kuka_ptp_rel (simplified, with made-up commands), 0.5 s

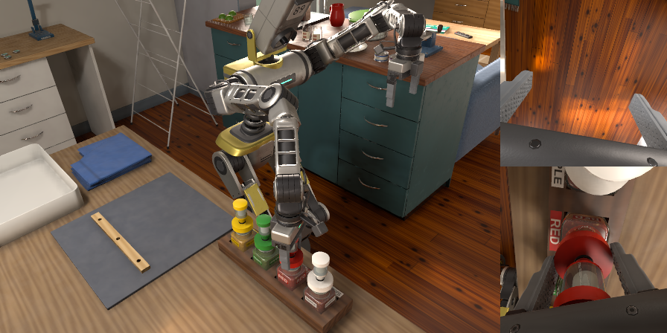R joints 108 0 127 56 53 72 -65, 552 -415 120, 0 0 -100, 36 -93 0, 59. L joints 128 26 -109 77 -57 98 -133, 475 141 331, 0 0 -100, 0 100 0, 110. Torso joints 331. Base. Camera 1089 -933 894, -66 51 -56, 65 76 -8

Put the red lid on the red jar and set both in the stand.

R: PTP_REL {A1 -1.69, A2 -0.20, A3 -1.67, A4 -0.80, A5 2.16, A6 0.47, A7 12.82}
R: GRIP(53.9)
L: PTP_REL {A1 -0.07, A2 -0.13, A3 -0.01, A4 -0.19, A5 0.00, A6 0.03, A7 -0.06}
